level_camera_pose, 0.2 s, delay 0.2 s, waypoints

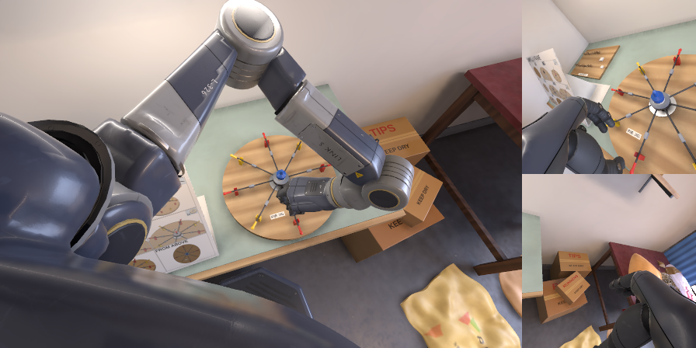R 502 253 64, 0 100 0, 43 0 91, 96, tips 15 -12 123, 21 106 124, 4 106 125, -13 107 122, -28 104 102. L 96 563 221, 0 100 0, 95 0 -30, 44, tips 15 -17 124, 23 -76 125, 6 -76 125, -10 -40 66, -21 -39 59. Base. Head 25 62. Camera 1505, 0 88 47, 100 0 0
R625563266500600500543500591096t500500500i500500500m500500500r500500500l500500500 L524641305500600500595500470044t500500500i500500500m500500500r500500500l500500500 B500500500 E500500

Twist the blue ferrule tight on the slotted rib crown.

done
